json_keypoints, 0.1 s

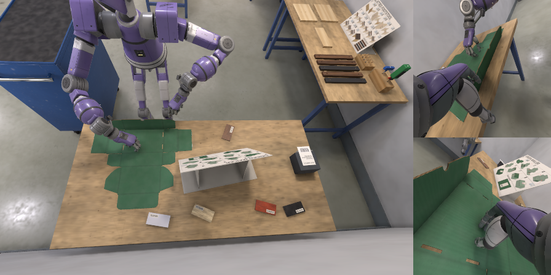R 554 -51 18, 11 0 -99, 17 99 2, 26, tips 15 27 124, 21 68 125, 4 68 126, -12 68 122. L 360 198 76, 1 0 -100, -69 72 0, 60, tips 15 4 124, 15 -98 126, 6 -44 74, -10 -40 66. Base. Camera 1019 259 1039, -44 10 -89, 8 99 8
{"right": {"points": [541.0, -50.4, 137.5, 550.2, -73.6, 17.9, 558.1, -28.2, 18.6], "thumb": [14.8, 26.6, 124.4], "index": [21.2, 67.6, 125.5], "middle": [3.8, 67.7, 125.6], "ring": [-12.4, 68.3, 121.7]}, "left": {"points": [359.4, 197.7, 195.7, 332.6, 226.6, 75.6, 387.6, 169.2, 75.9], "thumb": [15.3, 3.8, 124.3], "index": [15.0, -97.6, 125.5], "middle": [6.1, -44.0, 74.4], "ring": [-10.2, -40.0, 66.5]}, "base": [0.0, 0.0, 0.000]}

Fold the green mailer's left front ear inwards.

{"right": {"points": [539.1, -50.6, 120.7, 546.2, -80.1, 1.4, 555.7, -25.7, 1.3], "thumb": [17.7, 22.7, 125.4], "index": [22.3, 78.4, 127.1], "middle": [3.9, 67.9, 125.7]}, "left": {"points": [364.0, 199.0, 180.5, 336.0, 227.7, 60.6, 391.4, 170.5, 60.5], "thumb": [15.2, 3.8, 124.7], "index": [14.9, -97.8, 125.6], "middle": [6.1, -44.1, 74.4], "ring": [-10.2, -40.0, 66.6]}, "base": [0.0, -0.1, 0.000]}
